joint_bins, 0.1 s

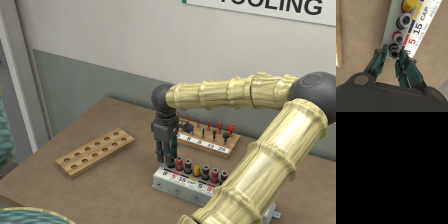R joints 125 48 45 109 -73 -67 -10, 707 -277 101, 0 0 -100, -86 51 0, 29. Torso joints 624. Base. Camera -268 -241 942, 83 -4 -56, -5 -100 -2

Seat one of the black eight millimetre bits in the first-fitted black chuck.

132 128 129 127 132 124 126 66 128 128 128 128
